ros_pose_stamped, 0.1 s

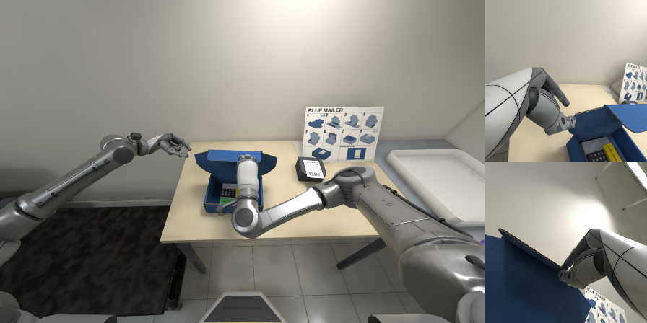R 567 -5 235, 89 -4 -46, 46 -2 89, 0, tips 17 44 134, 17 63 137, 7 48 68, -11 46 61. L 642 234 218, -4 -82 -58, -100 5 0, 11, tips 15 -31 134, 16 -70 135, 7 -47 81, -11 -43 71. Base. Head 0 45. Camera 136 2 666, 71 0 -71, 0 -100 0
right_pose: {position: {x: 0.5665, y: -0.0054, z: 0.2354}, orientation: {x: 0.616, y: 0.590, z: 0.360, w: 0.377}}
right_gripper: {position: 0.0000}
right_thumb: {thumb_x: 0.0175, thumb_y: 0.0440, thumb_z: 0.1337}
right_index: {index_x: 0.0170, index_y: 0.0633, index_z: 0.1373}
right_middle: {middle_x: 0.0071, middle_y: 0.0479, middle_z: 0.0683}
right_ring: {ring_x: -0.0107, ring_y: 0.0457, ring_z: 0.0608}
left_pose: {position: {x: 0.6418, y: 0.2342, z: 0.2177}, orientation: {x: 0.611, y: -0.644, z: 0.317, w: 0.334}}
left_gripper: {position: 0.0114}
left_thumb: {thumb_x: 0.0153, thumb_y: -0.0308, thumb_z: 0.1340}
left_index: {index_x: 0.0164, index_y: -0.0701, index_z: 0.1352}
left_middle: {middle_x: 0.0072, middle_y: -0.0469, middle_z: 0.0807}
left_ring: {ring_x: -0.0110, ring_y: -0.0431, ring_z: 0.0715}
base: {forward: 0.0000, left: 0.0000, turn_left: 0.000}
head: {pan: 0.000, tilt: 0.785}

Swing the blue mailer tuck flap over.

right_pose: {position: {x: 0.5655, y: -0.0063, z: 0.2243}, orientation: {x: 0.618, y: 0.593, z: 0.356, w: 0.374}}
right_thumb: {thumb_x: 0.0175, thumb_y: 0.0440, thumb_z: 0.1327}
right_index: {index_x: 0.0174, index_y: 0.0601, index_z: 0.1365}
right_middle: {middle_x: 0.0071, middle_y: 0.0479, middle_z: 0.0681}
right_ring: {ring_x: -0.0107, ring_y: 0.0456, ring_z: 0.0609}
left_pose: {position: {x: 0.6420, y: 0.2342, z: 0.2179}, orientation: {x: 0.611, y: -0.644, z: 0.316, w: 0.334}}
left_gripper: {position: 0.0111}
left_thumb: {thumb_x: 0.0150, thumb_y: -0.0310, thumb_z: 0.1340}
left_index: {index_x: 0.0157, index_y: -0.0704, index_z: 0.1355}
left_middle: {middle_x: 0.0070, middle_y: -0.0470, middle_z: 0.0804}
left_ring: {ring_x: -0.0110, ring_y: -0.0431, ring_z: 0.0716}
base: {forward: 0.0000, left: -0.0001, turn_left: 0.000}
